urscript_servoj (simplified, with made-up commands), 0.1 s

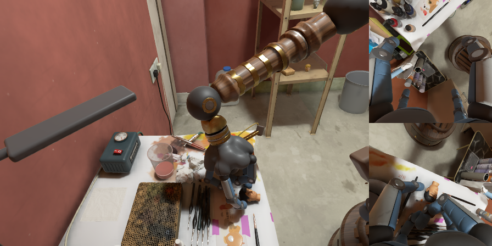R joints 10 52 -61 39 69 -87 -45, 731 -42 803, -32 30 -90, 43 89 14, 50, tips 0 -35 177, -26 0 113, 0 35 179, -34 0 133. L joints -48 52 74 112 -57 -116 39, 624 273 1052, 0 0 -100, 0 -100 0, 195, tips 0 110 179, 110 0 179, 0 -110 179, -110 0 179. Torso joints 467. Camera 836 316 1355, 7 -78 -62, -99 1 -12
right: servoj([0.1695, 0.9096, -1.0705, 0.6888, 1.2068, -1.5140, -0.7788])
right: rq_move(190)
right: set_thumb([0.000, -0.035, 0.177])
right: set_index([-0.026, 0.000, 0.113])
right: set_middle([0.000, 0.035, 0.179])
right: set_ring([-0.034, 0.000, 0.133])
left: servoj([-0.8400, 0.9024, 1.2858, 1.9597, -0.9920, -2.0228, 0.6874])
left: rq_move(0)
left: set_thumb([0.000, 0.110, 0.179])
left: set_index([0.110, 0.000, 0.179])
left: set_middle([0.000, -0.110, 0.179])
left: set_ring([-0.110, 0.000, 0.179])
set_torso([0.467])

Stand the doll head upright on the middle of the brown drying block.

right: set_thumb([0.000, -0.035, 0.178])
right: set_index([-0.026, 0.000, 0.114])
right: set_middle([0.000, 0.034, 0.179])
right: set_ring([-0.034, 0.000, 0.132])
